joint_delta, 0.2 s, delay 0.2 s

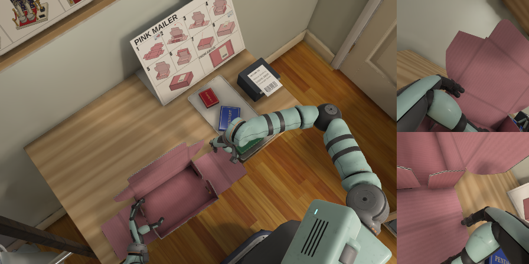R joints 75 47 -60 102 99 -99 74, 496 -99 902, -33 -14 -93, 85 38 -36, 78, tips 12 -5 104, 18 82 106, 4 89 105. L joints 8 44 -2 107 123 -36 25, 495 231 936, 15 -98 -12, -99 -15 -8, 75, tips 20 6 102, 18 -81 105, 3 -81 105. Torso joints 217. Base. Camera 217 257 2222, 28 -23 -93, -64 -77 0

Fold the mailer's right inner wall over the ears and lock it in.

R409564608628470595309475t500520500i500485499m499500500 L498474504482518483476504t490503499i500500500m493499500 B500500500
